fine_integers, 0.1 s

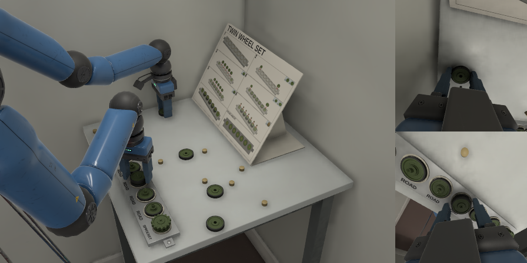R 380 118 838, 0 -1 -100, 71 -71 0, 55. L 603 409 813, 0 0 -100, -9 -100 0, 45. Base. Camera 131 -712 1596, 38 71 -59, 87 -49 -4
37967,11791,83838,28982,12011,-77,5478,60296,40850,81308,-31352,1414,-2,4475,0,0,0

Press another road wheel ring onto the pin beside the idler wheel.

38084,11842,83802,28986,12020,-44,5478,60289,40841,81319,-31353,1414,5,3483,-5,-1,0
